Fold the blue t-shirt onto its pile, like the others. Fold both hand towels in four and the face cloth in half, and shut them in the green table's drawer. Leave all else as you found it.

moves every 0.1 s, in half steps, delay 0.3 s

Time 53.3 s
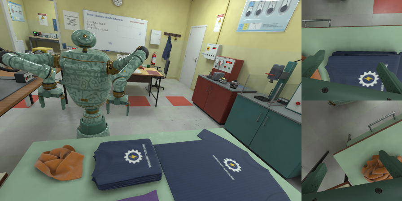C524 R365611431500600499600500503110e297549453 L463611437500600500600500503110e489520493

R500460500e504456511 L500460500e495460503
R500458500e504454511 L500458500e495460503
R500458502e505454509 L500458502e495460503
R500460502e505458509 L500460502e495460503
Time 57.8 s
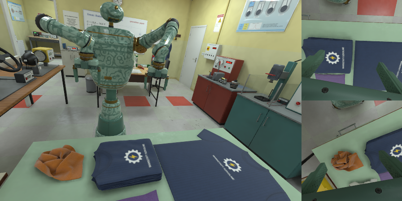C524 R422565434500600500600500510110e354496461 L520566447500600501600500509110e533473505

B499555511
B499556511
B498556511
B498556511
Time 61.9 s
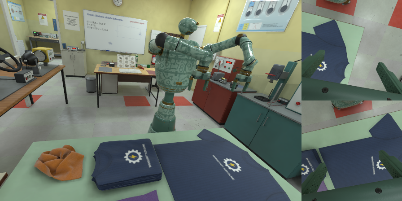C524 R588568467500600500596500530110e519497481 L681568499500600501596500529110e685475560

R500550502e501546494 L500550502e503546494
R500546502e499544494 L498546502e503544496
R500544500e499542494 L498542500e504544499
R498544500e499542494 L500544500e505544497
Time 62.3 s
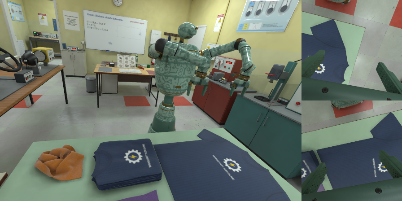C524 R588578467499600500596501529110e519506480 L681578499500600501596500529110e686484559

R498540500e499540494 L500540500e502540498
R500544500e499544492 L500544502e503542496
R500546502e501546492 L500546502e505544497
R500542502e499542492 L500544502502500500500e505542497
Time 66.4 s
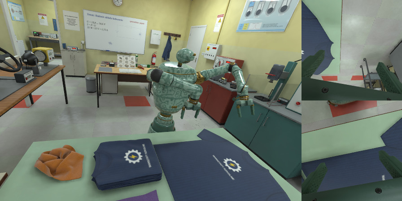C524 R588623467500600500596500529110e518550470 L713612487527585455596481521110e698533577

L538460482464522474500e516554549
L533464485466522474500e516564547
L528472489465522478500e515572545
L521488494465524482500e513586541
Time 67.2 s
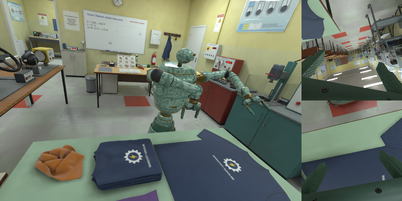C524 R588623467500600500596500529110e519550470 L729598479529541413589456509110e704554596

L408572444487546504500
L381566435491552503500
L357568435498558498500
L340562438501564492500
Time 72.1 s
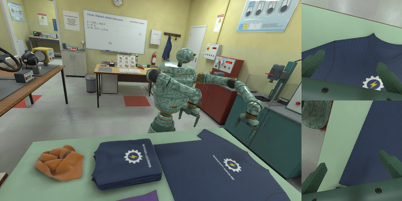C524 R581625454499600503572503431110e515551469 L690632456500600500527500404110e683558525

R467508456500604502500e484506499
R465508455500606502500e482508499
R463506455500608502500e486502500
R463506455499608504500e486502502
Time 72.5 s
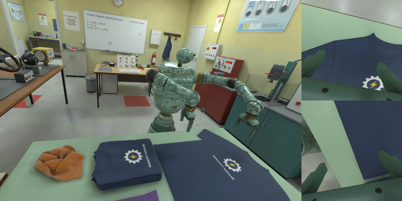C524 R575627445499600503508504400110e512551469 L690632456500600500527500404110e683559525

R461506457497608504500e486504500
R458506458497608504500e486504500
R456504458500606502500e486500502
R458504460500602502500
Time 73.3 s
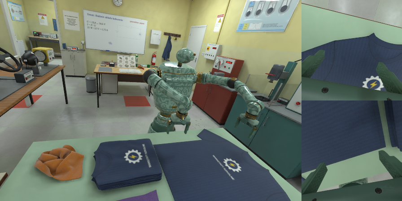C524 R559630426500600503400500492110e506553469 L690632456500600500527500404110e683558525

R462502473500580502500e492502501
R464502475498574502500e489500502
R467502480498566502500
R471498481498558500500
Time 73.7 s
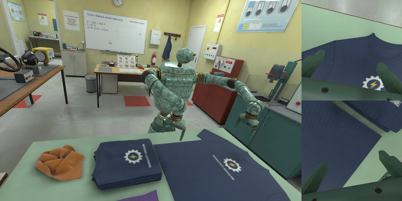C524 R550631419500600502416499554110e503555469 L690632456500600500527500404110e683559525

R474500483500550500500
R478500488500542500500
R483500491498532502500
R487500494498524502500
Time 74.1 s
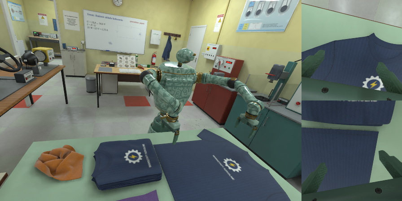C524 R543632415500600501450500587110e501555469 L690632456500600500527500404110e683559525

R490500496500516500500
hold
hold
hold
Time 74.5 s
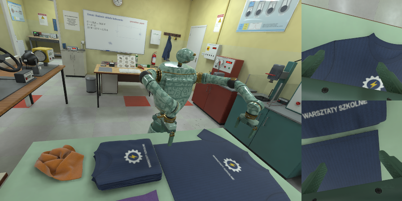C524 R540632413500600500472500596110e500556469 L690632456500600500527500404110e683559525

hold
hold
R500496502
hold
R500498502
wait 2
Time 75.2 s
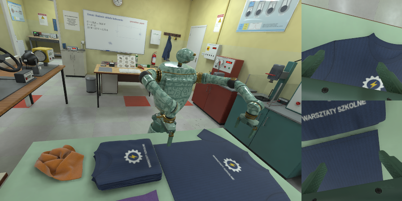C524 R540632413500600500472500596110e500556469 L690632456500600500527500404110e683559525

R500512500500500500493 L498510500500500500493
R499526496500500500479 L496526497500500500479
R497542493 L497544495
R497552491498500500485 L495554493500500500485
R497560493 L495558495
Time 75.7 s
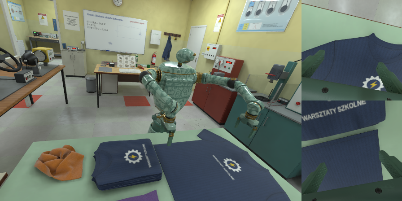C524 R540633413500600500472500596103e500556469 L690633456500600500527500404105e683559525

R497560493500500500486 L495560495500500500486
R497560495 L497560495
R499560496500500500495 L498560498498500500495
R498560498 L500560500
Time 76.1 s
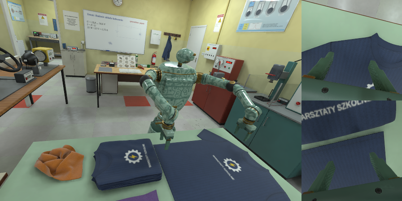C524 R539645411500600500472500596061e503566468 L689645454500600500527501404061e680568522

R500558500 L500556500
R500548502 L500546500
R500534502 L498534502
R500516500 L500518502
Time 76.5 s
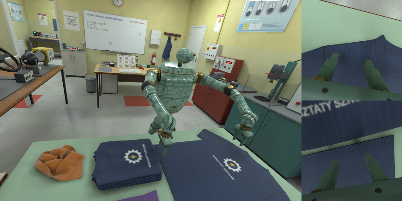C524 R539657410500600501472499596055e506572468 L689657454500600500527500404055e678575520

hold
hold
hold
hold
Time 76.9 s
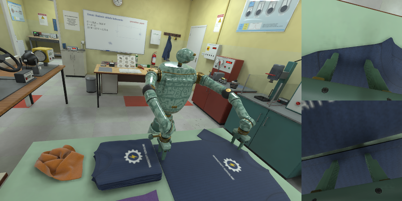C524 R539664410500600501472499596055e508578468 L689665454500600500527500404055e675581519

hold
hold
L500496500
hold
L500498500
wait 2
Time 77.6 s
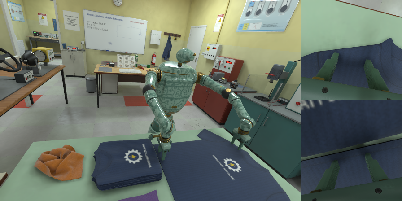C524 R539664410500600500472500596055e508578468 L689664453500600500527500404055e675581519

R500504502 L500504502
R500508502 L500508502
R500510502 L500510502
R500508500 L500508500
L500508502
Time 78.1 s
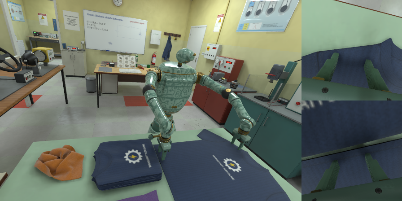C524 R539665410500600500472500596055e508578468 L689665453500600500527500404055e675581519

hold
hold
hold
hold
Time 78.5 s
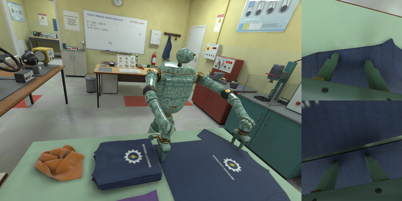C524 R539666410500600500472500596055e509580468 L689665453500600499527499404055e674582519

hold
R500502498
hold
R500500500
hold
R500502500
R500504500 L500506502
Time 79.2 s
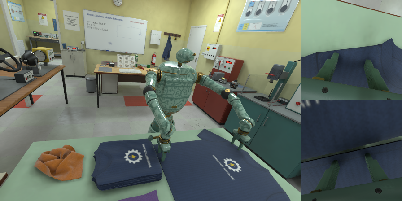C524 R539666410500600500472500596055e510580468 L689665453500600499527499404055e674582519

R500508500
hold
hold
R500508500500500500490 L500506502502500500490
R500508500500500500490 L500506502502500500490
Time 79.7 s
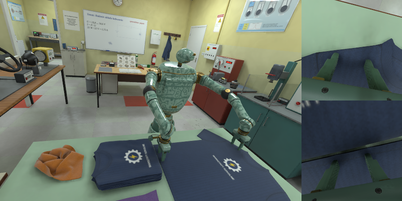C524 R539667410500600500472500596055e509580468 L689665453500600499527499404055e674582519

L500506502502500498503
R500508500500500500503
hold
hold
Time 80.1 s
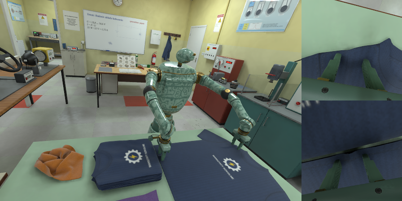C524 R539667410500600500472500596045e510580468 L689665453500600500527500404045e674582518

R500508502500500500490 L500506502500500500490
R500508502500500500490 L500506502500500500490
hold
R500508500500500500503 L500506502502500500503
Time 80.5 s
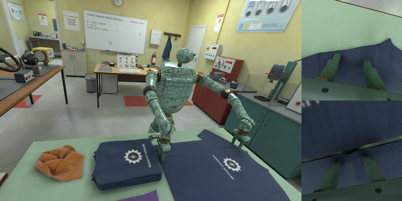C524 R539667410500600500472500596048e510580468 L689665453500600500527500404048e674582518

R500508500500500500495 L500506502502500500495
hold
hold
hold
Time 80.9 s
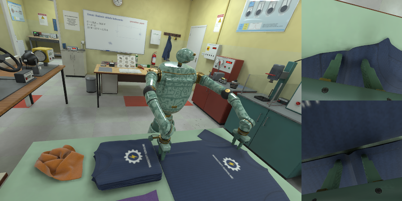C524 R539667410500600500473500596041e510580468 L689665453500600500527500404041e674582518

R500508502500500500492 L500506502500500500492
hold
hold
L500506502502500500500
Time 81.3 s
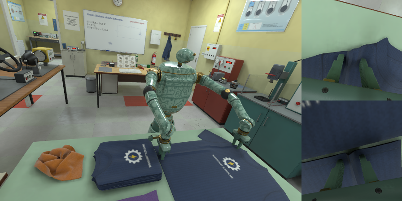C524 R539667410500600500473500596026e510580468 L689665453500600500527500404026e674582518

R500508502500500500493 L500506502502500500493
hold
hold
hold
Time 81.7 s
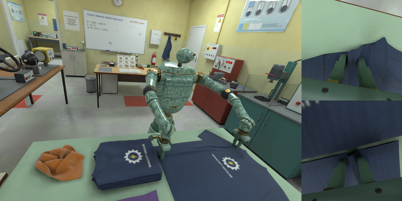C524 R539667410500600500473500596019e510580468 L689665453500600499527499404019e674582519

R498508500500500500493 L500506502502500500493
hold
hold
hold
R500508502500500500495 L500506502500500500495
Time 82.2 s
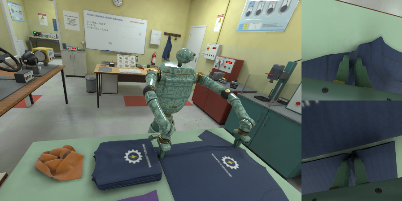C524 R539667410500600500473500596012e509580468 L689665453500600500527500404013e674582518

hold
hold
hold
R498508502502500500495
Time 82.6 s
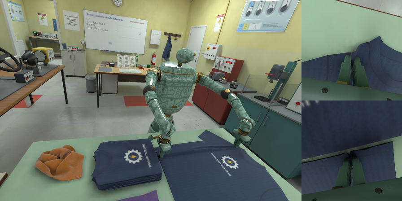C524 R539667410500600500473500596006e509580468 L689665453500600499527500404007e674582518

hold
hold
hold
hold
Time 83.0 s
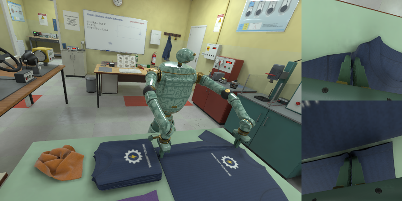C524 R539667410500600500473500596004e509580468 L689665453500600499527500404007e674582518

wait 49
R498494500 L500492502
R498476502 L502476502
R496452501 L504454501
R495436503 L504436503
R495430503e484446499 L502430502
R497430504500500500500 L502432502
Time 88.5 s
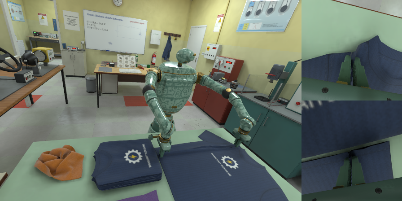C524 R538664410500600500473500596004e508578468 L689662453500600500527500404007e676580519

R496430501498500500500 L502432502498500500500
R495430503496500499500 L502430502496500497500
R497430504496500499500 L499430504496500497500
R497430504496500499500 L499430504496500499500
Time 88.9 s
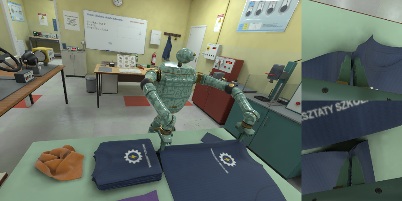C524 R538649410500600500473500596004e504568468 L690648453500600499527500404007e679571521

R499430504496500499500 L499432504496500499500
R497430504494500499500 L501432504496500499500
R497430506494498499500 L499430504494500499500
R497432506496500499500e477472514 L499430506
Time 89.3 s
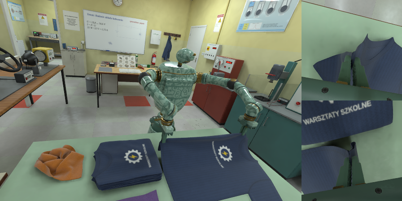C524 R537635411501600496473504596004e499558469 L690633454501600496527496404007e683561525

R499432506496500499500e480476511 L499430508496500497500
R499434506496500499500 L497432506496500497500
R499444506496500499500 L499444506496500499500
R499458506 L499458506496500499500
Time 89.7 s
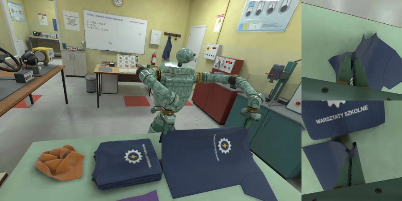C524 R537620412502600493473508596004e494550472 L689619455502600493527493404007e685552530

R499478504 L499478504
hold
hold
hold
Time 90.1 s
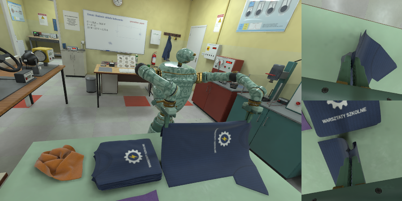C524 R537609413503600490473510596004e492545474 L689608456503599490527489404007e686546533

hold
hold
hold
R499498504
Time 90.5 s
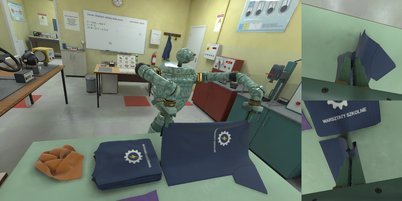C524 R537609412503600491473510596004e492544474 L689608456503599490527489404007e686546533

R499498504498500500500
R498498502
hold
hold
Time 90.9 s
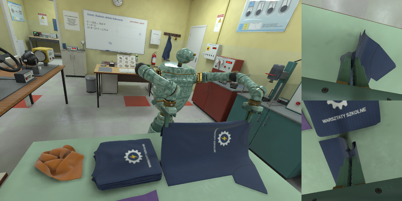C524 R537609413503599490473510596004e491544474 L689608456503599490527489404007e686546533

hold
hold
hold
hold
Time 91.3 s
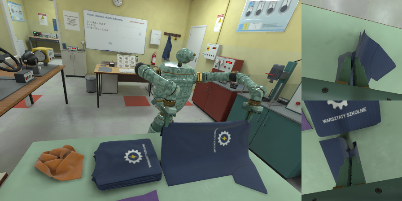C524 R537609413503599490473510596004e491544474 L689608456503599490527489404007e686546533

hold
hold
hold
hold
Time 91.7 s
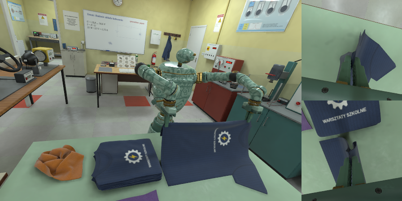C524 R537609413503599490473510596004e491544474 L689608456503599490527489404007e686546533

hold
hold
hold
hold
hold
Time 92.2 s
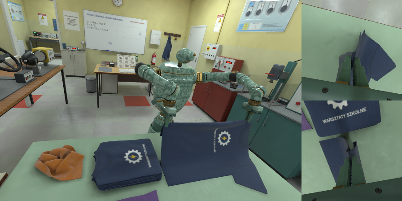C524 R537609413503599490473510596004e491544474 L689608456503599490527489404007e686546533

R499482504498500500500 L499482504498500500500
R499464508496500499500 L501464506496500499500
R498444512492498499500 L500444512494500497500
R497434516492498499500 L499434516492500497500
R499428520492500497500 L499428520490500498500
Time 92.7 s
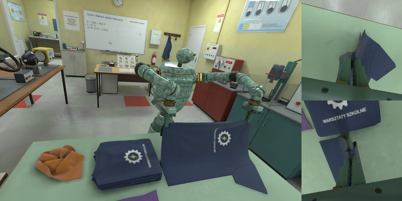C524 R537608413503599490473511596004e491544475 L689607456503599489527489404007e687545534

R498428524490500496500 L500428522490500498500
R498430526490500498500 L500430524490500496500
R496432526490500498500 L498432526492500497500
R495434528492500499500 L497434528492500497500
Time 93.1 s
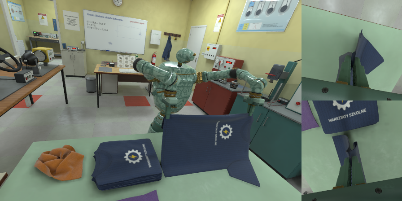C524 R537596416505599484473516595004e487538479 L689594459504599484527483405007e688539540

R497434528492500499500 L499434528490500496500
R497436532490500498500 L499436530490500498500
R497438532490500496500 L499440532492500499500
R494442534490500496500 L496442534492500497500e510492536
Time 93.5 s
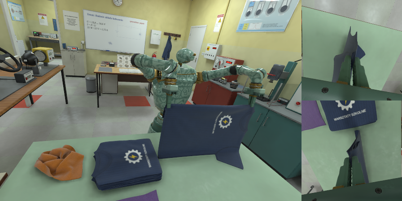C524 R536581421506597477473524593004e482532484 L688580464506597477526476406007e690533548

R494444534490500498500 L496442534492500497500e510494536
R494444535492500499500e480490523 L496444536490498496500e510496536
R494444537492500499500 L496444538490498496500e510500534
R491444541492500499500e478496521 L493444541492500499500
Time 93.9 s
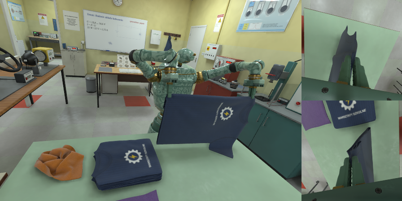C524 R536568427509595471474531592004e477527490 L688567470508595471526470408007e692530557

R490442545490500498500e478498521 L491442543492500499500e506496534
R486442548492500497500e477502518 L488440547492500497500e507502530
R485442550492500497500e477504516 L485442550492500497500e510508526
R483446552492500499500e477506514 L485446554492500497500e510510526
